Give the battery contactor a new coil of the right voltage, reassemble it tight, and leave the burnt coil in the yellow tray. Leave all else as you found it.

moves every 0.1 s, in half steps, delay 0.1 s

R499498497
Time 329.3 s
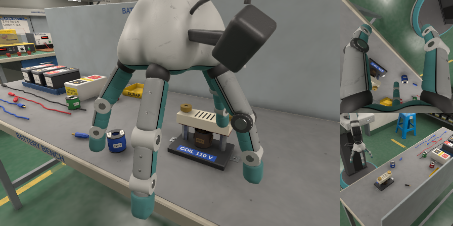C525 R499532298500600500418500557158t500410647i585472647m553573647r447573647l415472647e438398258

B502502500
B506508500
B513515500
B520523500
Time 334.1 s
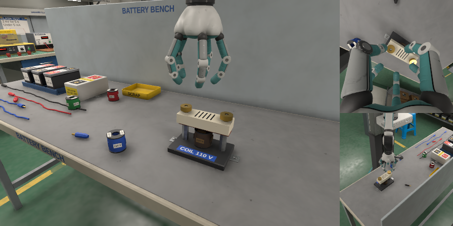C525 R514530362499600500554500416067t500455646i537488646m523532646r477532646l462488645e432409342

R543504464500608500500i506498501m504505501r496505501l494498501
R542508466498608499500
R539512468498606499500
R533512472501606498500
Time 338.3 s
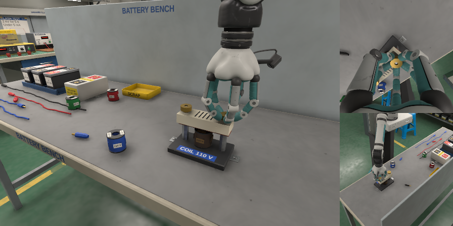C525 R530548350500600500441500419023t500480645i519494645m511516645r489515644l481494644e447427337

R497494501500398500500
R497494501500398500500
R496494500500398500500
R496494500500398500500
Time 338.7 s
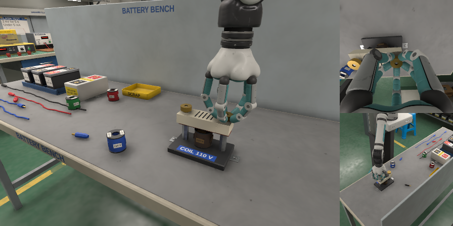C525 R530548350500600500514500401023t500480645i519494645m511516645r490516644l482494645e447427337

R496494500500400500500
R496494500500400500500
R496494500500398500500
R496494500500398500500
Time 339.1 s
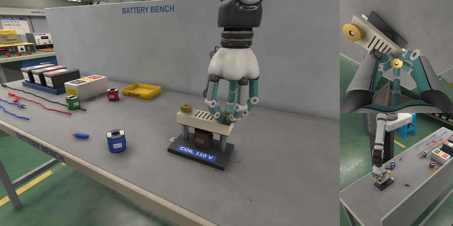C525 R530548350500600500579500439023t500480645i519494645m511517645r490516644l482494645e447427337

R496494500500400500500
R496494500500400500500
R496494500500398500500t500513493i483504491m493484491r507487492
R496494500500398500500
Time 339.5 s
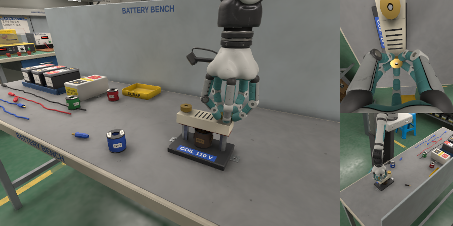C525 R530548350500600500599500511023t500480645i519494645m511517645r490516644l481494645e447427337

R496494500500400500500
R496494500500400500500
R496494500500398500500
R496494500500398500500
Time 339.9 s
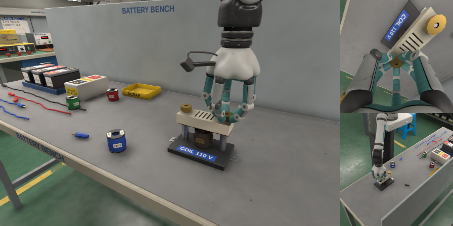C525 R530548350500600500563500578023t500480645i519495645m511517645r489516644l481494645e447427337

R496494500500398500500
R496494500500400500500
R496494500500400500500
R496494500500398500500
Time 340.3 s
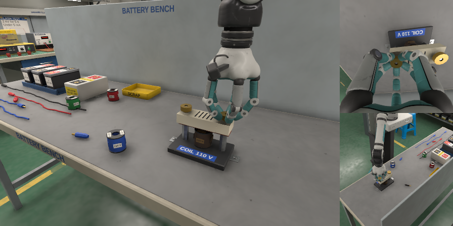C525 R530548350500600500491500600023t500480645i519495645m511516645r489515644l481494645e447427337

R496494500500398500500
R496494498500400500500
R496494498500400500500
R496494498500398500500
